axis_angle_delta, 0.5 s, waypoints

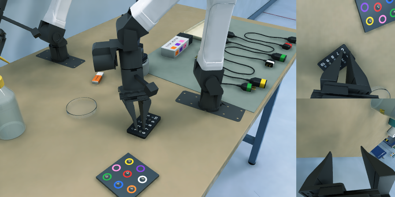R 309 -297 112, 64 2 -77, 53 72 45, 75. L 271 186 31, 24 23 -94, 69 -72 0, 16. Camera 744 481 517, -70 -40 -58, -50 87 0

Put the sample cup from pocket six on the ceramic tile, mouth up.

left position: 0.0 0.0 -0.9; rotation: -0.07 -0.95 -0.31 0.4
